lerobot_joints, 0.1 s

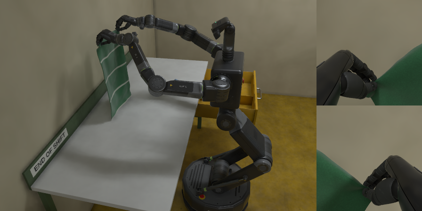R joints 110 27 -80 66 41 -42 51, 740 -143 1356, 77 10 -63, 63 9 77, 0, tips 13 37 125, 18 54 126, 4 52 126, -12 47 122, -28 49 109. L joints 96 17 -51 64 27 -52 35, 740 106 1355, 77 -11 -63, -63 9 -77, 0, tips 16 -38 125, 22 -52 126, 4 -52 126, -13 -47 122, -27 -49 109. Torso joints 301. Base. Camera -59 1486 1932, 26 -79 -56, -96 -29 -5
{"right_j1.pos": 110.4, "right_j2.pos": 27.3, "right_j3.pos": -80.3, "right_j4.pos": 66.0, "right_j5.pos": 40.9, "right_j6.pos": -41.6, "right_j7.pos": 50.8, "right_grip.pos": 0, "right_thumb_x.pos": 13.1, "right_thumb_y.pos": 37.4, "right_thumb_z.pos": 124.5, "right_index_x.pos": 17.9, "right_index_y.pos": 53.9, "right_index_z.pos": 126.4, "right_middle_x.pos": 3.5, "right_middle_y.pos": 51.6, "right_middle_z.pos": 125.8, "right_ring_x.pos": -12.4, "right_ring_y.pos": 47.0, "right_ring_z.pos": 121.6, "right_little_x.pos": -27.9, "right_little_y.pos": 49.3, "right_little_z.pos": 109.4, "left_j1.pos": 96.3, "left_j2.pos": 16.9, "left_j3.pos": -50.6, "left_j4.pos": 64.5, "left_j5.pos": 26.8, "left_j6.pos": -51.7, "left_j7.pos": 35.3, "left_grip.pos": 0, "left_thumb_x.pos": 16.3, "left_thumb_y.pos": -38.0, "left_thumb_z.pos": 124.9, "left_index_x.pos": 22.1, "left_index_y.pos": -52.3, "left_index_z.pos": 126.2, "left_middle_x.pos": 4.2, "left_middle_y.pos": -51.7, "left_middle_z.pos": 125.9, "left_ring_x.pos": -12.6, "left_ring_y.pos": -47.0, "left_ring_z.pos": 121.8, "left_little_x.pos": -27.1, "left_little_y.pos": -48.5, "left_little_z.pos": 109.5, "t1.pos": 300.7, "forward.pos": 0.0, "left.pos": 0.0, "turn_left.pos": 0.0}

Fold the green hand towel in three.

{"right_j1.pos": 110.6, "right_j2.pos": 26.8, "right_j3.pos": -79.8, "right_j4.pos": 65.3, "right_j5.pos": 39.5, "right_j6.pos": -41.5, "right_j7.pos": 51.4, "right_grip.pos": 0, "right_thumb_x.pos": 17.7, "right_thumb_y.pos": 60.9, "right_thumb_z.pos": 115.3, "right_index_x.pos": 19.4, "right_index_y.pos": 36.4, "right_index_z.pos": 119.6, "right_middle_x.pos": 4.4, "right_middle_y.pos": 44.4, "right_middle_z.pos": 122.1, "right_ring_x.pos": -12.3, "right_ring_y.pos": 47.7, "right_ring_z.pos": 121.6, "right_little_x.pos": -27.8, "right_little_y.pos": 50.0, "right_little_z.pos": 109.4, "left_j1.pos": 96.6, "left_j2.pos": 16.7, "left_j3.pos": -50.4, "left_j4.pos": 63.9, "left_j5.pos": 26.1, "left_j6.pos": -50.9, "left_j7.pos": 35.4, "left_grip.pos": 0, "left_thumb_x.pos": 17.2, "left_thumb_y.pos": -62.0, "left_thumb_z.pos": 115.0, "left_index_x.pos": 19.7, "left_index_y.pos": -37.3, "left_index_z.pos": 120.0, "left_middle_x.pos": 4.8, "left_middle_y.pos": -44.5, "left_middle_z.pos": 122.1, "left_ring_x.pos": -12.6, "left_ring_y.pos": -47.2, "left_ring_z.pos": 121.8, "left_little_x.pos": -27.0, "left_little_y.pos": -49.4, "left_little_z.pos": 109.4, "t1.pos": 300.6, "forward.pos": -0.1, "left.pos": 0.0, "turn_left.pos": 0.0}
